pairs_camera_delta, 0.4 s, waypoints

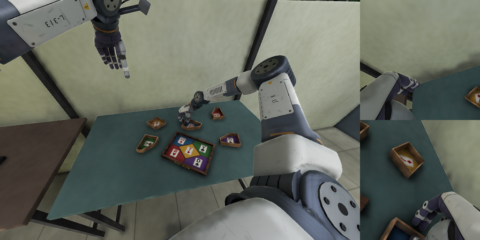R 31 7 807, 5 77 64, -87 -29 41, 15, tips 15 32 124, 23 62 125, 6 62 125, -10 40 66, -21 39 59. L -210 -184 440, 0 75 66, 54 56 -63, 96, tips 15 12 123, 21 -106 124, 4 -106 125, -13 -107 122, -28 -104 102. Base. Camera 563, 0 -75 -66

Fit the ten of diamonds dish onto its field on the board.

R: position x=+0 y=+0 z=+0 grip=-10 thumb thumb_x=+0 thumb_y=+6 thumb_z=+0 index index_x=+0 index_y=-6 index_z=+0 middle middle_x=+0 middle_y=-7 middle_z=+0 ring ring_x=+0 ring_y=+0 ring_z=+0 little little_x=+0 little_y=+0 little_z=+0 | L: position x=+0 y=+0 z=+0
